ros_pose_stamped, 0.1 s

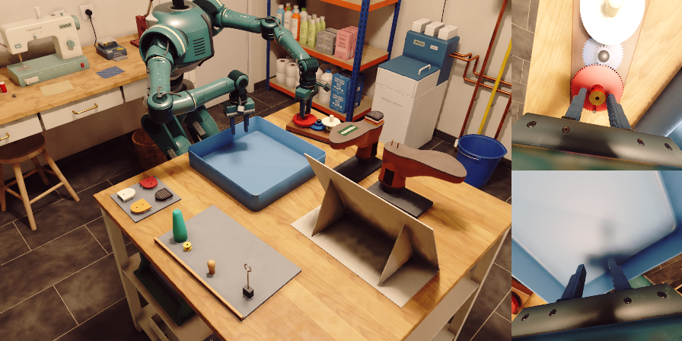R 369 -268 109, 0 0 -100, -79 -61 0, 41. L 573 -4 81, 0 0 -100, -34 -94 0, 37. Base. Camera 866 -1619 985, -24 76 -60, 95 30 0
right_pose: {position: {x: 0.3692, y: -0.2676, z: 0.1089}, orientation: {x: 0.898, y: -0.440, z: 0.002, w: 0.000}}
right_gripper: {position: 0.0409}
left_pose: {position: {x: 0.5731, y: -0.0044, z: 0.0808}, orientation: {x: -0.985, y: 0.173, z: 0.002, w: 0.002}}
left_gripper: {position: 0.0375}
base: {forward: 0.0000, left: 0.0000, turn_left: 0.000}

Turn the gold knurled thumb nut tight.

right_pose: {position: {x: 0.3690, y: -0.2674, z: 0.1095}, orientation: {x: 0.898, y: -0.440, z: 0.002, w: 0.000}}
left_pose: {position: {x: 0.5731, y: -0.0044, z: 0.0808}, orientation: {x: -0.999, y: -0.044, z: 0.002, w: 0.001}}
base: {forward: -0.0001, left: 0.0001, turn_left: 0.000}
